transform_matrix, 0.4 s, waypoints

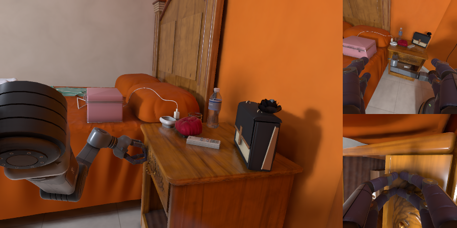R 764 -598 35, 13 -88 -47, 7 -46 88, 1, tips 22 -12 176, 22 8 175, -22 0 170, -22 -15 176. L 649 7 502, 11 -92 -38, -98 -16 12, 151, tips 22 88 176, 22 -88 176, -22 -88 176, -22 88 176. Camera -315 -319 552, 90 -35 -25, -34 -94 7
right matrix: 0.990 0.070 0.126 0.764 0.144 -0.462 -0.875 -0.598 -0.003 0.884 -0.467 0.035; gripper: 0.001; thumb: 0.022 -0.012 0.176; index: 0.022 0.008 0.175; middle: -0.022 0.000 0.170; ring: -0.022 -0.015 0.176
left matrix: 0.171 -0.980 0.105 0.649 -0.357 -0.161 -0.920 0.007 0.919 0.119 -0.377 0.502; gripper: 0.151; thumb: 0.022 0.088 0.176; index: 0.022 -0.088 0.176; middle: -0.022 -0.088 0.176; ring: -0.022 0.088 0.176

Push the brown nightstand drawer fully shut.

right matrix: 0.988 0.077 0.136 0.766 0.156 -0.462 -0.873 -0.568 -0.004 0.884 -0.468 0.042; gripper: 0.052; thumb: 0.022 -0.034 0.176; index: 0.022 0.037 0.176; middle: -0.022 0.045 0.176; ring: -0.022 -0.035 0.177
left matrix: 0.170 -0.980 0.106 0.648 -0.357 -0.162 -0.920 0.006 0.918 0.119 -0.378 0.502
